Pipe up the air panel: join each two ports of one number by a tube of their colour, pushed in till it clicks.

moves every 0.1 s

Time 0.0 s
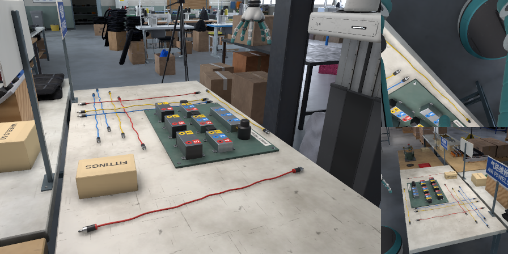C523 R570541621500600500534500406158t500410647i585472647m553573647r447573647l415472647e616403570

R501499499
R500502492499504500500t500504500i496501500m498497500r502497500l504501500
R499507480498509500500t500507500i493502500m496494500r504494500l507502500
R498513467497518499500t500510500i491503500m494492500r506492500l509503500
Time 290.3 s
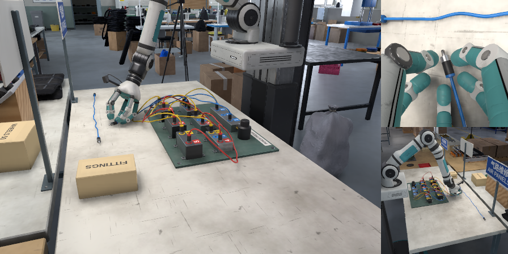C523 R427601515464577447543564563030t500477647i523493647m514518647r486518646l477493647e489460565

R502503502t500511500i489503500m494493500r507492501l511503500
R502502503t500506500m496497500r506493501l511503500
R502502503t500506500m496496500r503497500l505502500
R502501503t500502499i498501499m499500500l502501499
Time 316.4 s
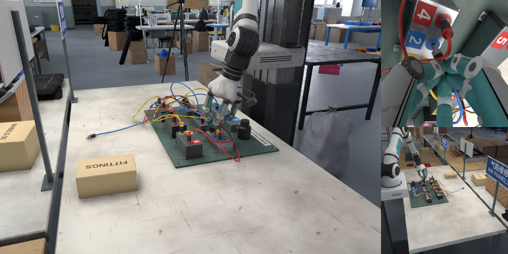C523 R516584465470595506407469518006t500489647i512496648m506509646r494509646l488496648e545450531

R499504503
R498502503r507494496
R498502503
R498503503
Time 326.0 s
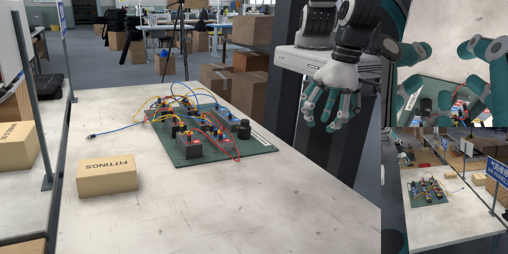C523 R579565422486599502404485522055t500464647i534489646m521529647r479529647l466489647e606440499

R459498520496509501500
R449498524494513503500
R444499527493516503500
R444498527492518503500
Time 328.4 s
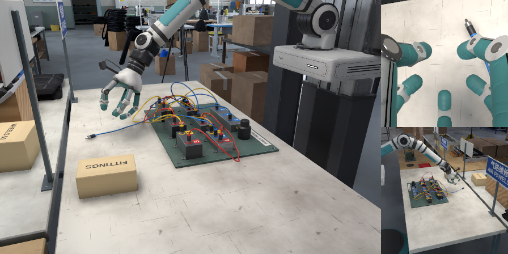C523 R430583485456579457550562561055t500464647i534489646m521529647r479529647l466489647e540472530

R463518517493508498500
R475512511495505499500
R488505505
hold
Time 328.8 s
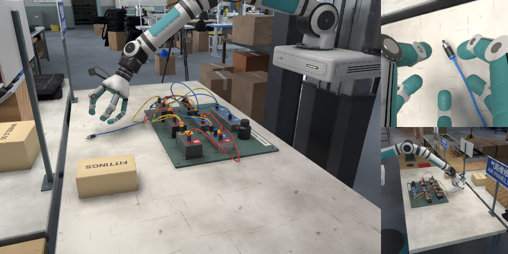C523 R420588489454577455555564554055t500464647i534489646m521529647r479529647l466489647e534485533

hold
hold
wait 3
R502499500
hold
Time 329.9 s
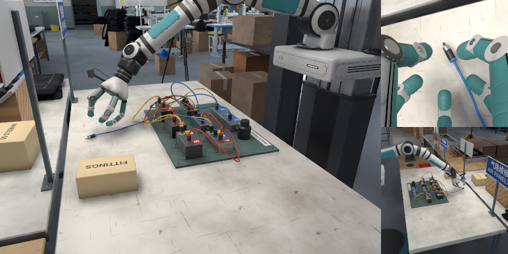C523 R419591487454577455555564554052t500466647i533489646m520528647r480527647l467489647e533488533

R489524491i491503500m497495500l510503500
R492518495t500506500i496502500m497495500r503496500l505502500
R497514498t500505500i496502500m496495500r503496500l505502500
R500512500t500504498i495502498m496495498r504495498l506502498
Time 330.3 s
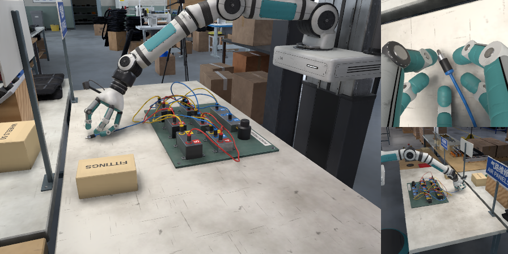C523 R415600485455577455554564554037t500474647i527492646m516522647r484522647l475492647e531500531

R502507501t500517491i477507488m486481487r514481487l524508487
R502503502t500503500i498500500m499499500r501499500l502501500
R502502502t500502503i501500503m500500503r500501503l499500503
R502501502t500500505i504499506m501502506r498503506l496499506
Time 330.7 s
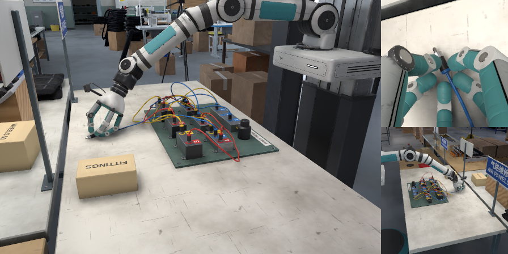C523 R416602486455577455554564554021t500480646i520493645m511514645r489515644l482494646e531501531

R503500502t500507501i495502502m497496503r503497503l505501502
R503502502500499500500t500505500i491503501m495495502r504494502l504501501
R502502502t500506500i495502500m497498501r502498501l505502500
R502502502i494502500m497498500r503498501l505502500
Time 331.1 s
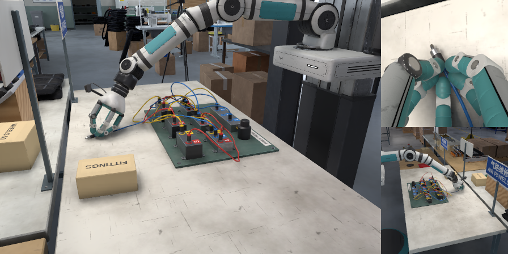C523 R416602486455577454554564555009t500488647i514496647m508509647r491509647l486495647e531501532

Rt500512493i482506489m489486489r511487490l518506489
R502501501t500524482i466511472m478473472r522473473l534511472
Rt500499500i499501499m499501500r501501500l501501499
Ri501500501r500502502l499500501
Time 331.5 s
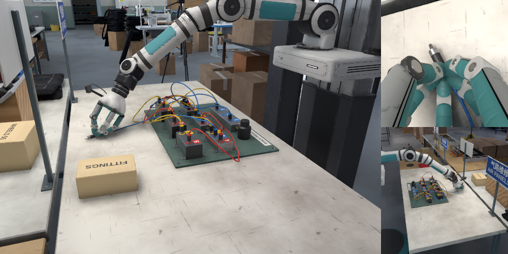C523 R416603486455577454554564555003t500491645i511496646m506507646r494507646l489496646e531501532

R502497501t500501499i494502497m496496497r504496497l506502497
R502495501t500504498i491503495m494494496r505494496l509503495
R501492501t500500501i498501500m499501500r501501500l501501500
R500488501
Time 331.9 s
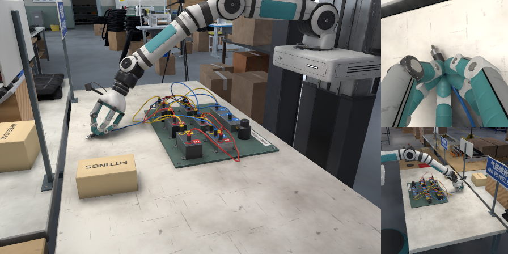C523 R417600486455577454554564555006t500489646i512496647m507509647r493509647l488496647e531499532

R501486501m499501500l501501500
R501483500i498501499
R501480500m497499499
R501480501
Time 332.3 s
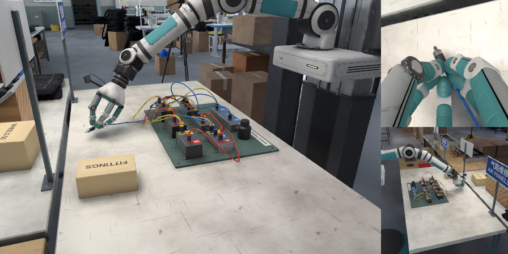C523 R417593486455577454554564555008t500489647i512496648m508510648r492510647l488496648e532494532

R501486501r502498499
Rm496498499r503498499
Rm496498498
hold
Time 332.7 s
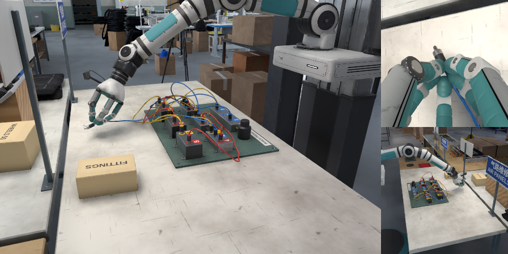C523 R417591486455577454554564555008t500489647i512496648m508510648r493510647l488496648e532492532

hold
Rm495498498r503498498
R501497501m495497497r504498498
R501485501502499501500r504497498
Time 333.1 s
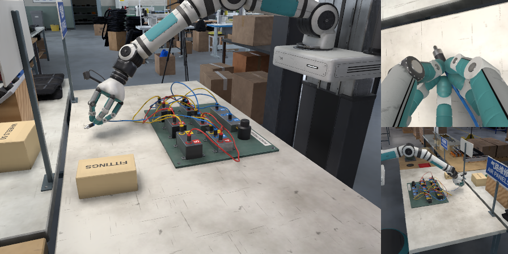C523 R417590487455577455554564555007t500489647i512496648m508509647r493509647l488496648e532492532

R501470500504496502500m495497497
R502454500507493503500m494497497
R503444501510491503500
R510439502512489504500r504497498
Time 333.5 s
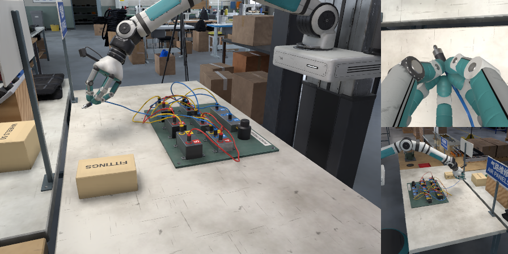C523 R417569487456580459543559568007t500489647i512496648m508509647r493509647l488496648e536480532

R521445505514487504500
R537461510515485504500
R550478513516484504500m493497496r504497497
R558490514517483503500
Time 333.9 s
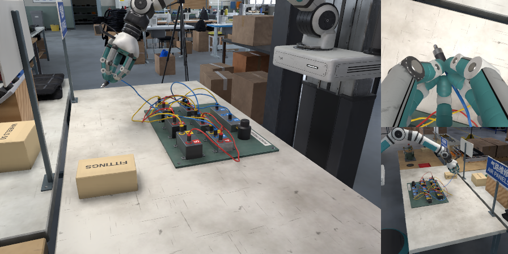C523 R435554491458585469521543588006t500489647i512496648m507509647r493509647l488496648e549459532

R561496515517482502500r505498497
R562500516518481502500
R562501516518480502500
R562500515518479501500m493497497
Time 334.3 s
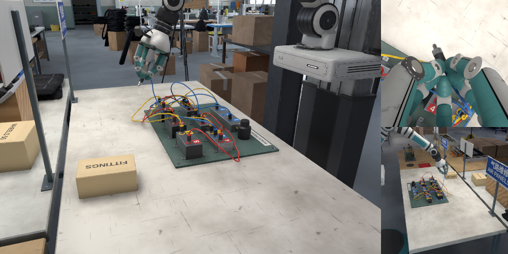C523 R462554499462590480492518598006t500489647i512496648m507509647r493509647l488496648e565442534

R562500515518479500500
R561500515518479499500m492497497
R561500515518479498500m492497496
R562500516517479498500
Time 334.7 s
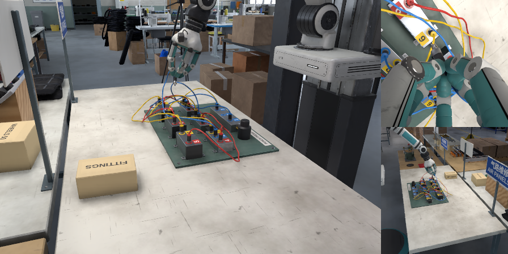C523 R489554506465594494461492592006t500489647i512496648m506509647r493509647l488496648e583432536

R562501516516479497500r506498498
R562501516516480496500
R561503515515482496500r507498498
R556514514513483495500r507498497
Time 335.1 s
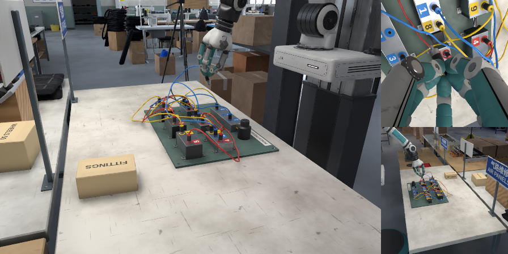C523 R516555513469595506435475572006t500489647i512496648m507509647r493508647l488496648e600426541

R549529513512484495500
R531544508511486496500
R514553504509488496500
R505547501506491496500r507498497
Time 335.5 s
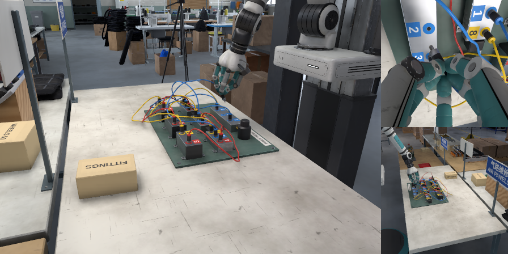C523 R527575517473595515421469553006t500489647i512496648m506509647r493508647l488496648e594428535

R502533500504494497500
R501517501
R501505502500499500500
hold
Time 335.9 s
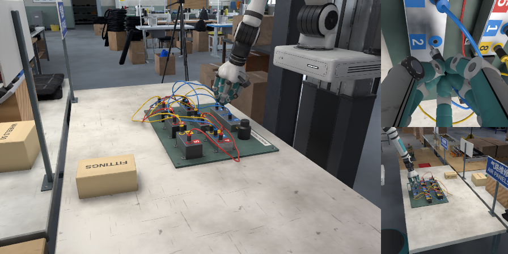C523 R528582516474595516418469549006t500489647i512496648m506509647r493508647l488496648e585432530

hold
hold
hold
R500499501r508498497
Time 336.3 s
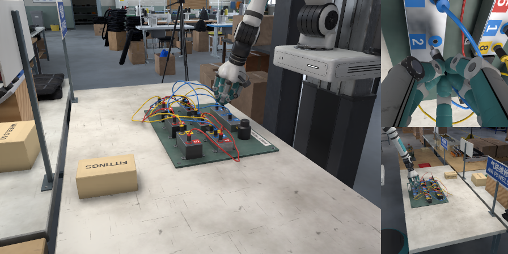C523 R528582516474595516418469549006t500489647i512496648m507509647r493508647l488496648e585432530

R499499502m492498496
Rm492498496
Rm492497495
hold
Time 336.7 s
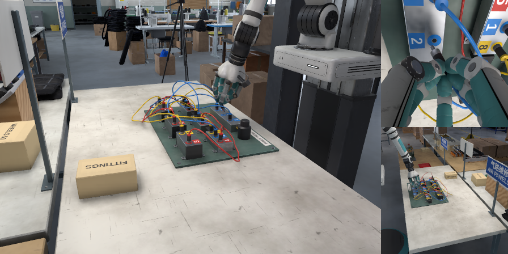C523 R527582517474595516418469549006t500489647i512496648m507509647r494509647l488496648e585432530

hold
hold
R499502499
R498505496m491497496
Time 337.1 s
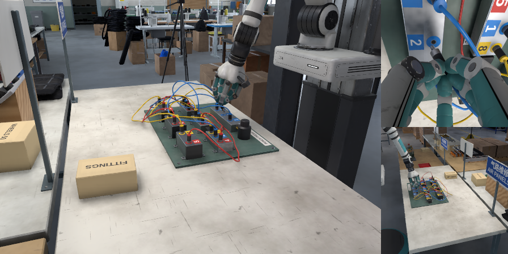C523 R527583516474595516418469549006t500489647i512496648m507509646r494509647l488496648e584433530

R498505498
R499503502
R500502504
R500502505m490497496
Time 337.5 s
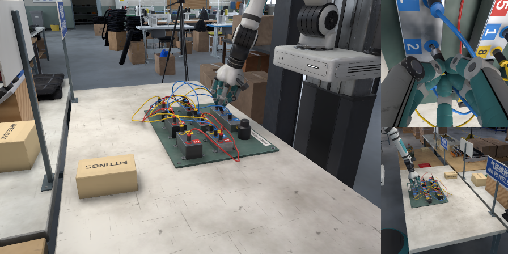C523 R526585516474595516418469549006t500489647i512496648m507509647r494509647l488496648e582434529

R499503504r506498497
R500503503r506498497
R501502502m490497495r507498496
R502502501r507498496
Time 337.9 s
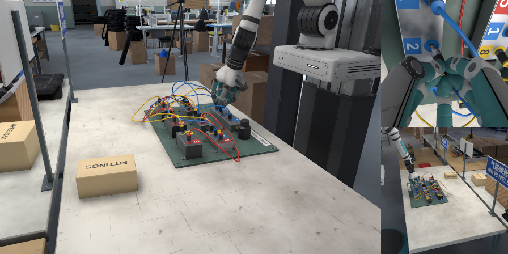C523 R526586517474595516418469549006t500489647i512496648m506509647r493509647l488496648e581434528

R504501499m491496495
R506500498
R506499499r508497496
Rm492495495
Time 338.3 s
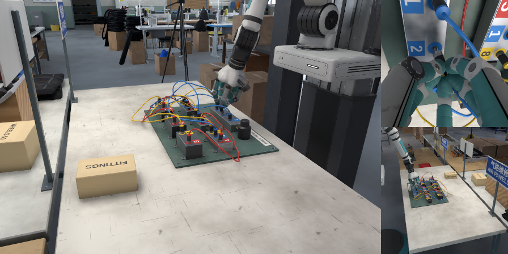C523 R527585516473595516418469549007t500489647i512496648m505510647r493510647l488496648e582434528

hold
Rr508496496
Rm493495496r509496496
R502501501499500498500
R502501500498500496500
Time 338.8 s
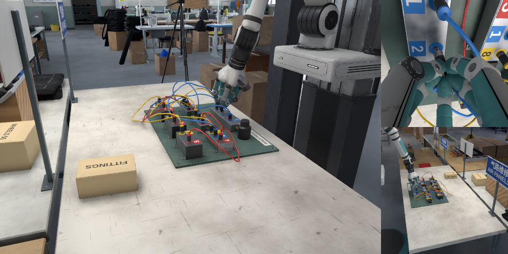C523 R527585516474595516418470549006t500489647i512496648m505509646r493509647l488496648e582434528

R502501500497500495500m493495496
R503501500496500495500m493494496r509496496
R504501500496500494500
R503501499496500494500
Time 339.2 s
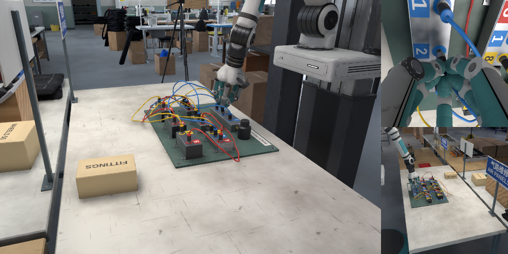C523 R529585515482598511416478550005t500489647i512496648m506509646r494509646l488496648e582434530

R503501499496500495500
R503502500497500495500m494495496
R502505501m494496496
R502508501
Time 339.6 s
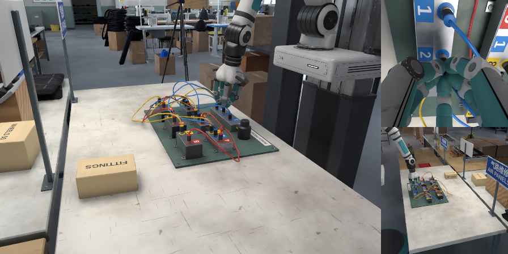C523 R529585515487599507415485551004t500489647i512496648m506507646r494507646l488496648e581434531

R502509501m494497497
R502510501r508499498
R501512501m494499499r507500499
R501514501
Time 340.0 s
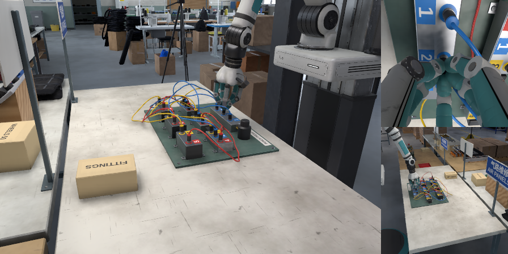C523 R529587515487599508415485551003t500489647i513495648m506506645r495506645l488495648e579435530

Rm494500499r507501500
hold
R502510501m494501499r506503501
Rm494502499
Rr505504501
R502506501m494503500r505504502
R501502500r504505502
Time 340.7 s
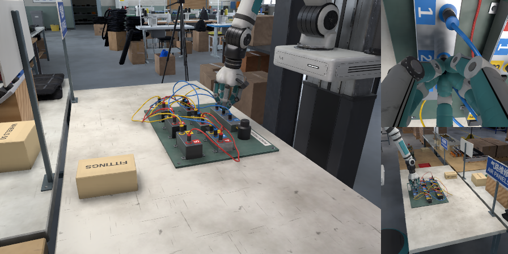C523 R530587515487599508415485551004t500489647i513495648m507507646r496507645l488496648e579435530

R500498500m493503500
R500496501t500499500i499501499m494503499r503505501l501500499
R500496501t500496500i502499499m496505499r500507501l497499499
Rt500492500i506498499m499509498r497510500l494498499
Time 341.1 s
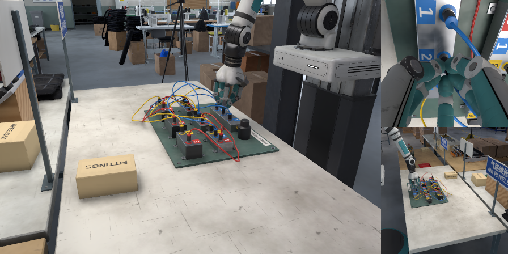C523 R530586515488599508415486551009t500488647i513496648m507511648r494511648l487496647e581434531

Rt500490499i509497499m502512497r495513499l491497499
Rt500489500i511497500m505514497r492516499l489496500
Rt500489500i511496500m508516498r490518499l489496500
Rt500489500i512496500m511516499r489516499l488496500
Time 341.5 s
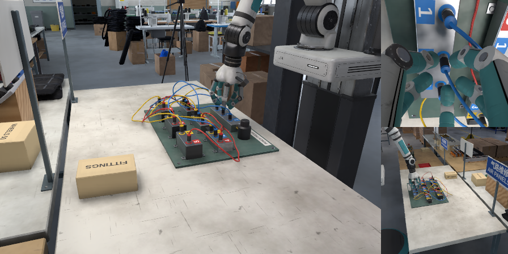C523 R529586515488599507415486551038t500475647i523493647m511524644r486526646l477492646e581434531

Rt500489500i511496500m510507502r492506500l489496500
Ri509497500m507501503r496500501
Ri507498500r499496501
Ri505499500m501498501
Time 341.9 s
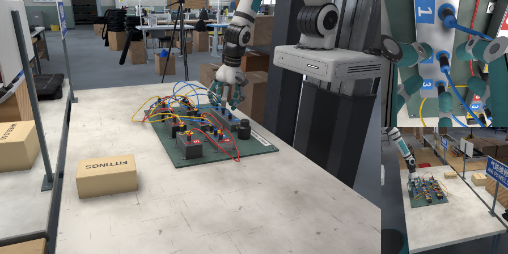C523 R529586515488599507415486551058t500464647i533489646m521531646r479531646l466489646e580434531

R501496501r500498500
R501490501i503500501m500499500
R500479501499500499500
R500468501i500500501
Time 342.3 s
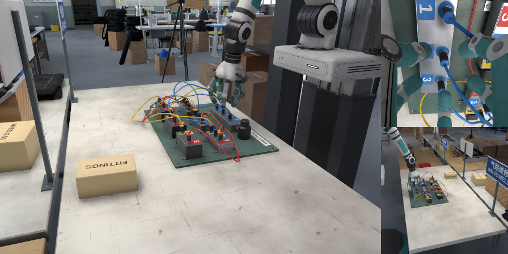C523 R529581515489599507415487551056t500464647i537488647m522530647r479529646l466489646e584432533

R502456503498500497500i498500500
R504447503497500496500t500498500i499500500m501501500r499502500l498500500
R507444504497500496500t500495500i503499499m503504500r497504500l495499500
R510444505498500495500t500492500i507498500m505507500r495507500l492498500
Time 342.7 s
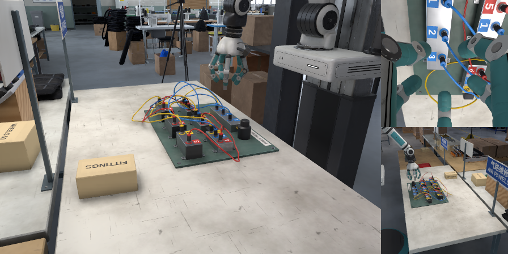C523 R531559515493600503414492551060t500462647i536488647m522530647r478531646l464488646e603426542

R512446506498500495500t500490500i510497500m506509500r494509500l490497500
R514450506498500496500t500489500i511496500m507509500r493509500l489496500
R512460506498500497500t500489500i511496500m507510500r493510500l489496500
R508473505499501497500t500489500i511496500m507510500r493510500l488496500
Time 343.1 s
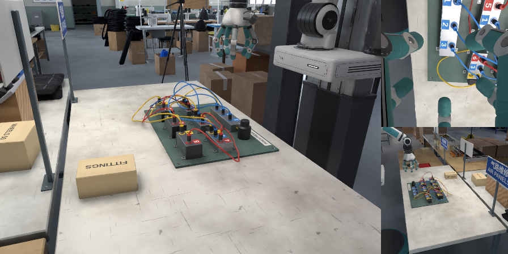C523 R537538517498600500414499551085t500449647i548484647m530541647r470541647l452484647e620424549

R503487503t500488500i512496500m507510500r493510500l488496500
R500496501
Rr497504500
hold
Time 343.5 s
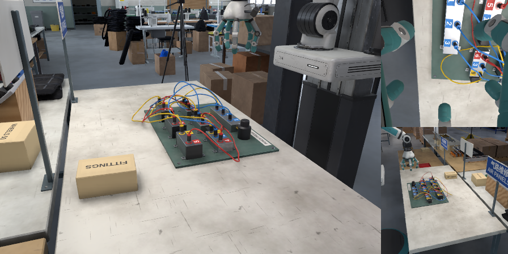C523 R538534518500600500414500552108t500438647i559481647m536550647r464550647l441481647e622424550

Rr499501500
hold
hold
hold
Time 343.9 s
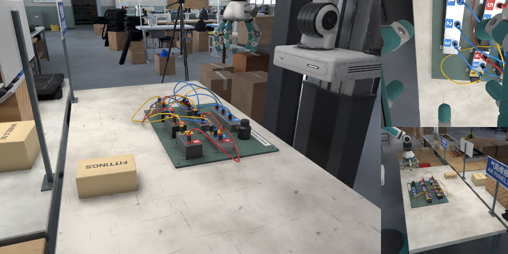C523 R538534518500600500414500552109t500437647i559480647m537550647r463551647l441481647e622424550

hold
hold
hold
hold
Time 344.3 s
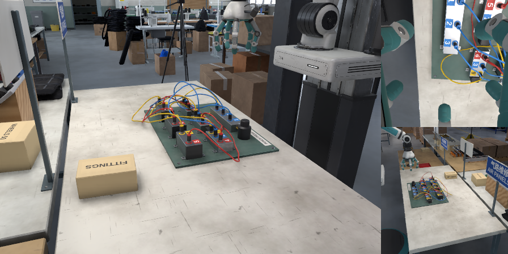C523 R538534518500600500414500552109t500437647i559480647m537550647r463551647l441481647e622424550

done
